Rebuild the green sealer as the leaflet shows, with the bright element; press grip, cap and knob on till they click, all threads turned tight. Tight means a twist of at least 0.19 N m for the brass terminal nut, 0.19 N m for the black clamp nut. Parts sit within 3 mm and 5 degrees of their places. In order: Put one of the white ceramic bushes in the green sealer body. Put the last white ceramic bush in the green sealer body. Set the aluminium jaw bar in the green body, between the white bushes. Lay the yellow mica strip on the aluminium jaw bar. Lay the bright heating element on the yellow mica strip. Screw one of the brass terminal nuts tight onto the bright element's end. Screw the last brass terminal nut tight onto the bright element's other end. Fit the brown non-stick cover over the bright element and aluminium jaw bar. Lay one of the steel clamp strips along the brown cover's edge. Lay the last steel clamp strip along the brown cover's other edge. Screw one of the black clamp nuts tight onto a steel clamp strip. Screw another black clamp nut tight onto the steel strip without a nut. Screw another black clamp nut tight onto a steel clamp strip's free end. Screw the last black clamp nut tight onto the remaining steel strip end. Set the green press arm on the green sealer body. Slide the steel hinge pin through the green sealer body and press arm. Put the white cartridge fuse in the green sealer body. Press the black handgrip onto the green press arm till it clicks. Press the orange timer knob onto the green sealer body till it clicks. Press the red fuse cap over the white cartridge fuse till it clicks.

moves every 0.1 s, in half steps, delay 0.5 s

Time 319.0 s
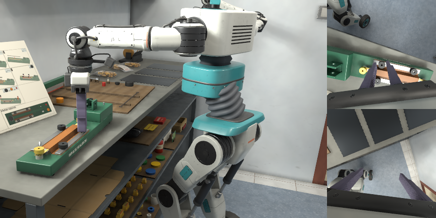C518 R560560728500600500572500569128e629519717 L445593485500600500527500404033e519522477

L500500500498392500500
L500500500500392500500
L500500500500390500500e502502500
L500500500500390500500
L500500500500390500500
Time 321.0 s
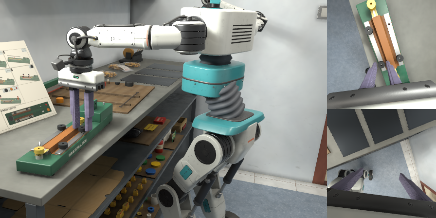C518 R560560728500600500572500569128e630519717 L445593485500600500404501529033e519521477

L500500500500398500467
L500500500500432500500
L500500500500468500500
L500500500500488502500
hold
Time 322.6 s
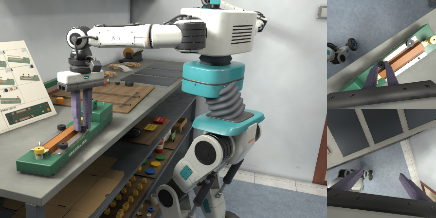C518 R560560728500600500572500569128e629519717 L445594485500600500427500432023e520520477

L500498500500610500500e500502500
L500498500500610500500
L500498500500612500500e502504500
L500498500500612500500
L500498500500610500500e500502500
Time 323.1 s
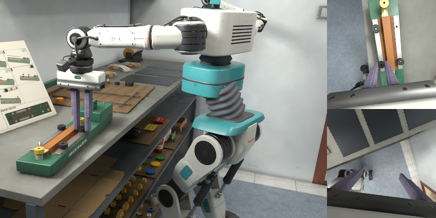C518 R560560728500600500572500569128e629519717 L445594485500600500405500530023e520521477

L498498500500610500500
L498498500500610500500e500504500
Re502496500 L498498502500610500500
L498498502500612500500e502502500
L498498502500612500500
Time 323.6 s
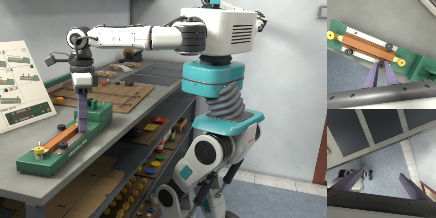C518 R560560728500600500572500569128e629519717 L445594484500600500478500598023e520521477

L498498502502610500500e502506500
L498498502502610500500
L500498502502610500500e504504499
L500498502500612500500
L500498502500612500500
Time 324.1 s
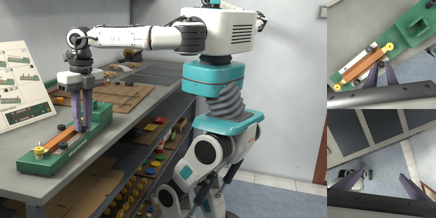C518 R560560727500600500572500569128e629519717 L445594484500600500574500568023e519521477

L500498502500610500500e502506500
L500498502502610500500
L500498502502610500500
L500498502500610500500e502504500
L500498502500604500510
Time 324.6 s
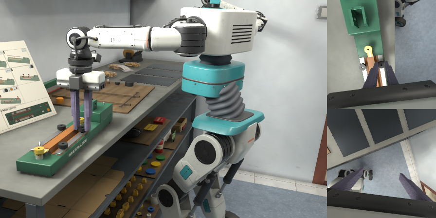C518 R560560728500600500572500569128e630519717 L445594484500600500595500470023e519522477

L500498502500566500500
hold
hold
hold
hold
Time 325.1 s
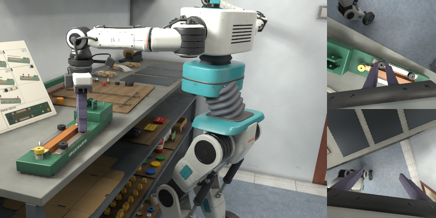C518 R560560728500600500572500569128e630519717 L445594484500600500523500403023e519523477

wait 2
L500500500500454500500
L500500500500408500500e502502500
L500500500500392500500
L500500500500390500500
L500500500500390500500e502502500
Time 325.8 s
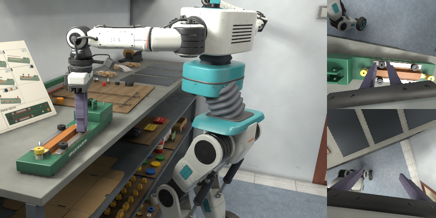C518 R560560728500600500572500569128e630519717 L445594485500600500504500400033e519523477

L500500500500392500500
L500500498500392500500
L500500498500390500500e500498500
L500500500500390500500
L500500500500390500500e502504500
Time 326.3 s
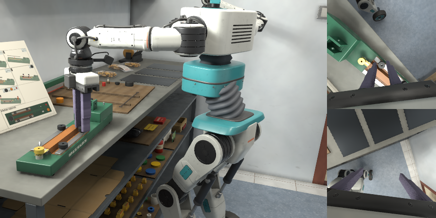C518 R560560728500600500572500569128e630519717 L445594485500600500571500430033e519522477

L500500500500390500500
L500500500500390500500
L500500502500392500500e500498500
L500500502500392500500
L502500500500390500500e500502500
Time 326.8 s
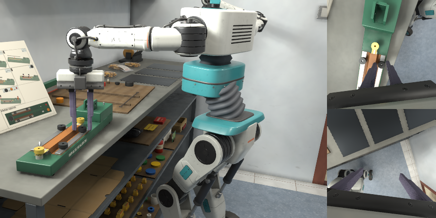C518 R560560728500600500572500569128e630519717 L445594484500600500597500526033e520522477

L500500500500390500500
L500500500500390500500
L500500500502390500500e500498500
L500500500502390500500
L500500500500392500500e500500500
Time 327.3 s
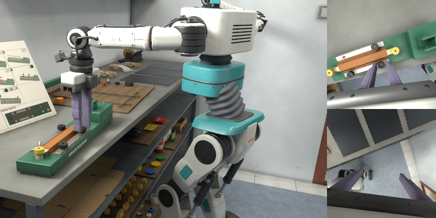C518 R560560728500600500572500569128e630519717 L445594485500600500527500596033e520522477

L500500500500392500500
L500500500500390500500e502504500
L500500500500390500500
L498500500500390500500
L498500500500390500500
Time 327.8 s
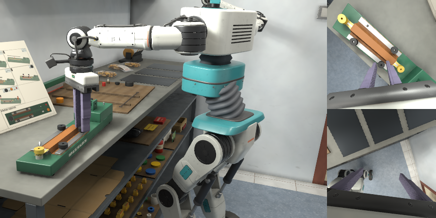C518 R560560728500600500572500569128e630519717 L445594485500600500431500572033e520521477

L500500500500392500500e500500500
L502500500500392500500
L500500500500396500467
L500500500500430500500e502502500
L500500500500468500500
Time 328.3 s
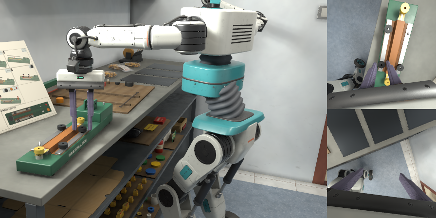C518 R560560728500600500572500569128e630519717 L445594485500600500401500488033e519520477

L500500500500490500500
hold
L500500502500500500500
hold
hold
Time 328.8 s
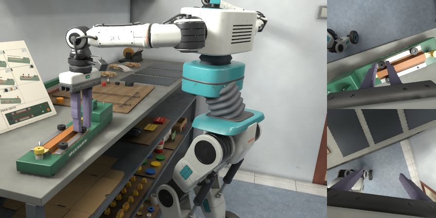C518 R560560728500600500572500569128e630519717 L445593485500600500458500409033e519520477

hold
L500500502500546500500
L500500502500594500500
L500500502500610500500e502504500
L500500500500610500500
L500500500500612500500
L500500500500612500500e502506500
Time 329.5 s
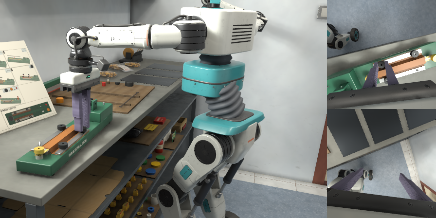C518 R560560728500600500572500569128e630519717 L445594485500600500459500409024e519520477

L500500500500610500500
L500500500500610500500
L500500500500610500500e500504500
L500500500500610500500
L500500500500610500500
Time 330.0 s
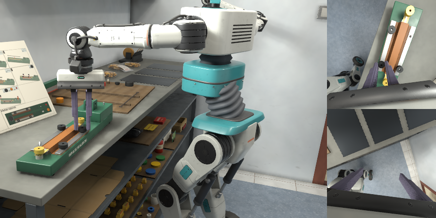C518 R560560728500600500572500569128e630519717 L445594485500600500401500489024e519520477

L500500500500610500500e500502500
L498500500500612500500
L498500500500612500500e500504500
L498498500500610500500
L498498500500610500500e502504500
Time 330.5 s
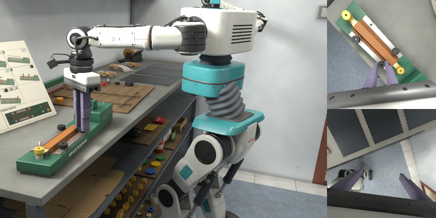C518 R560560728500600500572500569128e630519717 L445594485500600500440500580024e520521477

L498498502500610500500
L498498502500610500500
L498498502502612500500e502504500
L498498502502612500500
L498498502502610500500
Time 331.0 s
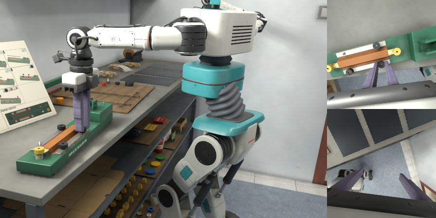C518 R560560728500600500572500569128e629519717 L445594484500600500539500592024e520521477

L500498502500610500500e502502500
L500498502500612500500
L500498502502612500500e502504500
L500498502502610500500
L500498502500610500500
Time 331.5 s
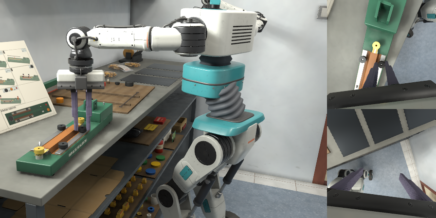C518 R560560728500600500572500569128e629519717 L445594484500600500599500512024e519522477

L500498502500610500500e502502500
L500498502500604500510
L500498502502564500500
L500498502502522500500
hold
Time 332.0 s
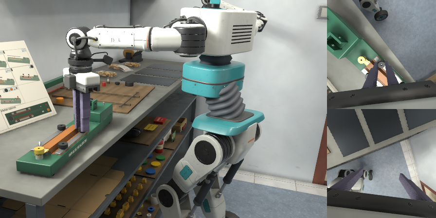C518 R560560728500600500572500569128e630519717 L445594484500600500560500420024e519522477

hold
hold
L500500500500454500500e502506500
L500500500500408500500
L502500498500392498500
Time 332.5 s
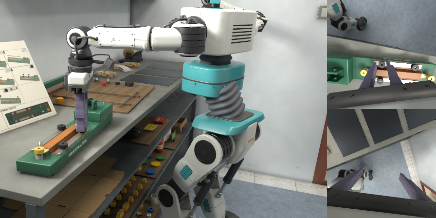C518 R560560728500600500572500569128e630519717 L445593485500600500504500400034e520522477

L502500498500390498500e500498500
L500500500498390500500
L500500500498390500500e502504500
L500500500500390500500
L500500500500390500500
L500500500500392500500e502502500
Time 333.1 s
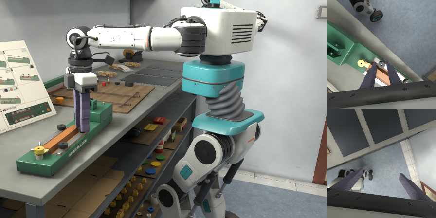C518 R560560728500600500572500569128e630519717 L445593484500600500564500423034e519522477

L500500500500392500500
L500500500500390500500
L500500500500390500500e500498500
L500500502500390500500
L500500500500390500500
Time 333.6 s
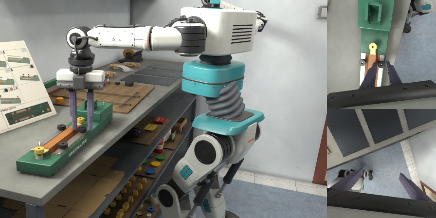C518 R560560728500600500572500569128e630519717 L445593484500600500599500516034e520522477

L500500500500392500500e500500500
L500500500502392500500
L500500500502390500500e502502500
L500500500500390500500
L500500500500390500500e500500500
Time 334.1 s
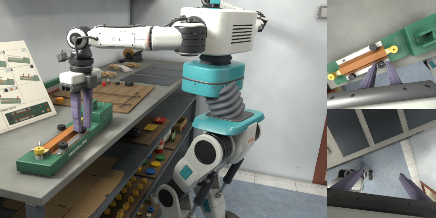C518 R560560728500600500572500569128e630519717 L445593485500600500537500593034e520522477

L500500502500390500500
L500500500500390500500
L500500500500392500500e500498500
L500500500500392500500
L500500500500390500500e502504500
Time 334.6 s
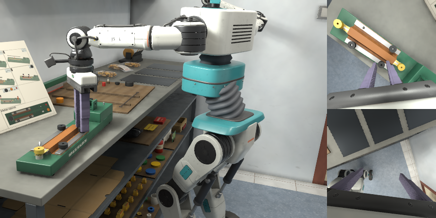C518 R560560728500600500572500569128e630519717 L445594485500600500439500579034e520521477

L500500500500390500500
L500500500500390500500
L498500500500390500500e500498500
L500500500500398500467
L500500500500432500500
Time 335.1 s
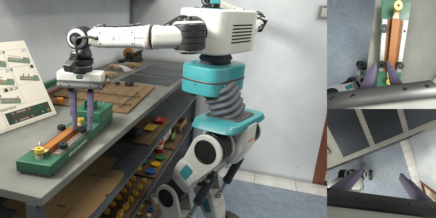C518 R560560728500600500572500569128e630519717 L445594485500600500400500498034e519520477

L500500500500468500500
L500500500500488500500
hold
hold
hold
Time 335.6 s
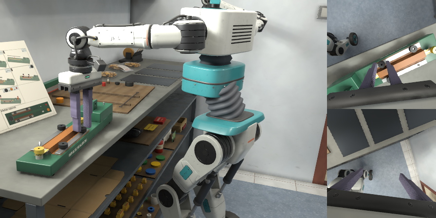C518 R560560728500600500572500569128e630519717 L445593485500600500455500411034e519520477

hold
L500500502500548500500
L500500502500594500500e504506499
L500500500500610500500
L500500500500610500500e502506500
L500500500500610500500
L500500500500610500500
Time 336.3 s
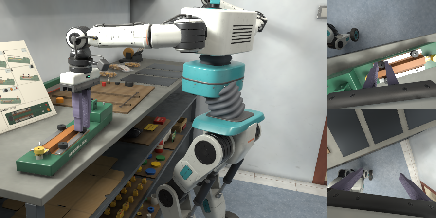C518 R560560728500600500572500569128e630519717 L445593485500600500463500407024e519520477

L500500500502610500500e502504500
L500500500500612500500
L500500500500612500500e502506500
L500500500500610500500
L500500500500610500500
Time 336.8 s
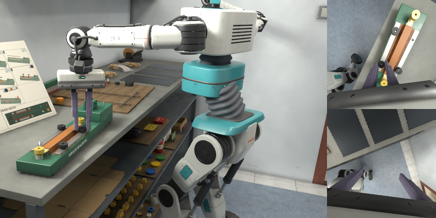C518 R560560728500600500572500569128e630519717 L445594485500600500402500478024e519521477

L500500500500610500500e500502500
L498500500500610500500
L498500500500612500500
L498500500500612500500e502502500
L498500502500610500500
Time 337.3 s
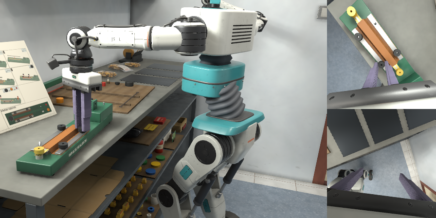C518 R560560728500600500572500569128e630519717 L445594485500600500432500574024e520521477

L498500502500610500500e502504500
L498498502500610500500
L498498502502612500500e504504499
L498498502502612500500
L498498502502610500500e502502500
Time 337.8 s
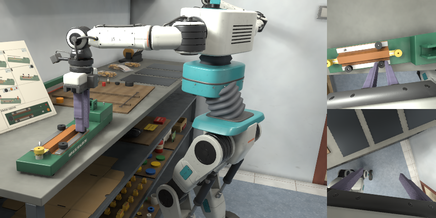C518 R560560728500600500572500569128e629519717 L445594484500600500530500595024e519521477

L500498502500610500500
L500498502500612500500e502506500
L500498502500612500500
L500498502502610500500
L500498502502610500500e500500500
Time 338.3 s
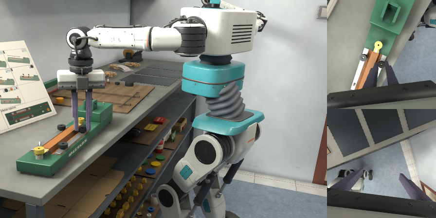C518 R560560728500600500572500569128e630519717 L445594484500600500598500522024e519522477

L500498502500610500500
L500498502500604500510e502504500
L500498502500564500500
L500498502500522500500
hold
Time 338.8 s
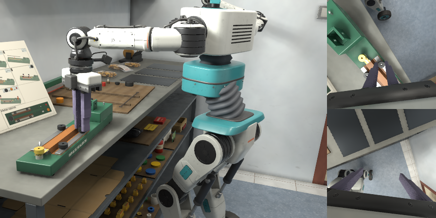C518 R560560728500600500572500569128e630519717 L445594484500600500568500427024e520522477

hold
hold
hold
hold
L500500500500456500500
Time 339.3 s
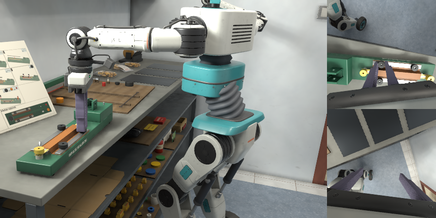C518 R560560728500600500572500569128e630519717 L445594485500600500504500400032e520523477

L500500500500412500500e500500500
L500500500500398500500
L500500498500396500500
L500500498500396500500e502500500
L500500500500396500500
L500500500500396500500e502504500
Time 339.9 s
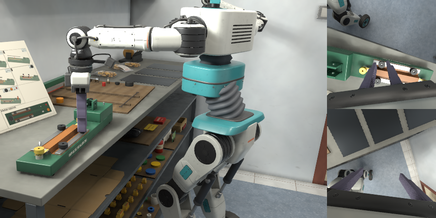C518 R560560728500600500572500569128e630519717 L445593485500600500527500404034e520522477

L500500500500396500500
L500500500500396500500
L502500500500396500500e498496500
L500500500500396500500
L500500500500396500500e500500500
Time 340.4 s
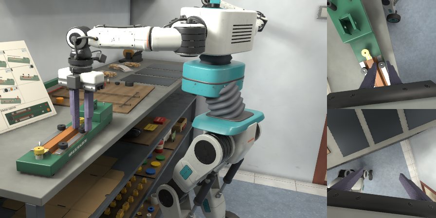C518 R560560728500600500572500569128e630519717 L445593484500600500595500469034e520522477

L500500500500396500500
L500500500500396500500e500500500
L500500500500396500500
L500500502500396500500e500500500
L500500502502396500500
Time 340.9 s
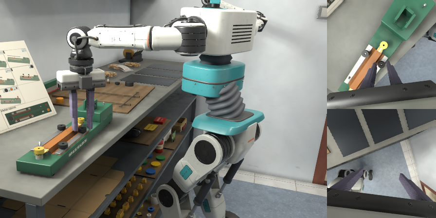C518 R560560728500600500572500569128e630519717 L445593484500600500579500562034e520522477

L500500500502396500500e500500500
L500500500500396500500
L500500500500396500500e500500500
L500500500500396500500
L500500500500402500467e500500500
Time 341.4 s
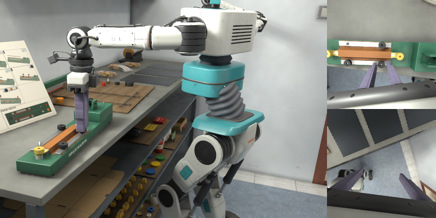C518 R560560728500600500572500569128e629519717 L445593485500600500492500600034e520521477

L500500500500434500500
L500500500500468500500
hold
L500500500500498500500
hold
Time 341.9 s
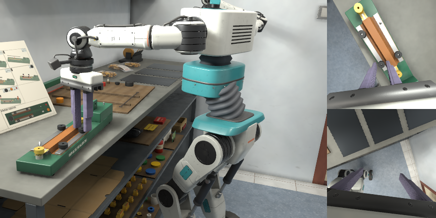C518 R560560728500600500572500569128e629519717 L445593485500600500413500549034e520521477

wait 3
L500500500500546500500
L500500500500590500500e502504500
L500500500500606500500
L500500500500608500500e502504500
L500500500500610500500
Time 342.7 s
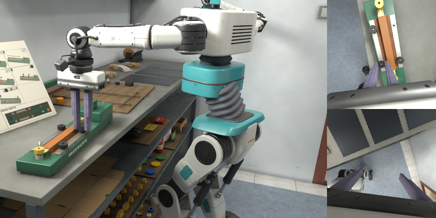C518 R560560728500600500572500569128e629519717 L445593485500600500404500527023e519521477

L498500500500608500500e500504500
L498500500500608500500
L498500500500610500500
L498500502500610500500e502502500
L498500502500608500500
